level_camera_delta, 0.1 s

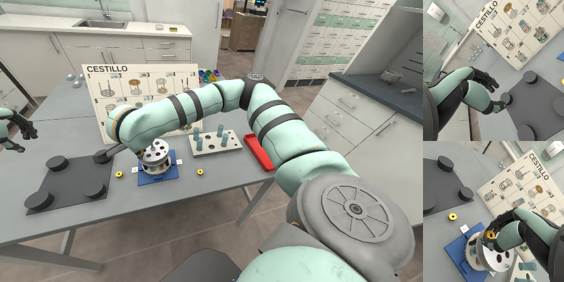R -190 379 296, 1 100 -1, -51 1 86, 15, tips 14 26 104, 20 53 105, 5 54 105. L -417 293 243, 0 100 0, 30 0 -95, 29, tips 12 -19 104, 20 -61 105, 5 -61 105. Base. Camera 495, 7 71 70, 100 -9 0

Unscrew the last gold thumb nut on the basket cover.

R501499501500449501485t499509497i500495498m500495498 L500500500500500500501t500500500i500499500m500501500 B500500500
